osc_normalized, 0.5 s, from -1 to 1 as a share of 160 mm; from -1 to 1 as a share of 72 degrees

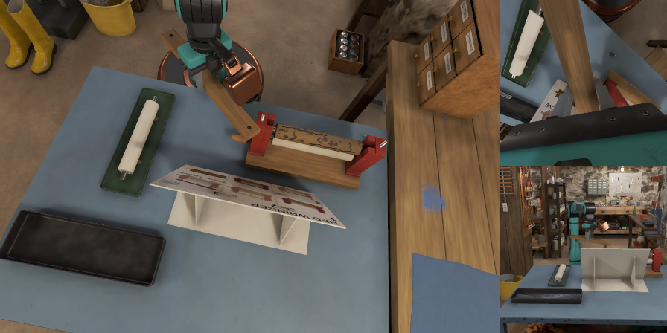R 547 184 254, 0 1 -100, -79 61 1, 40. Camera 966 345 805, -38 0 -93, -25 96 10

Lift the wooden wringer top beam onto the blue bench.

[0.155, -0.695, -0.256, -0.001, 0.000, -0.187, 1.00]
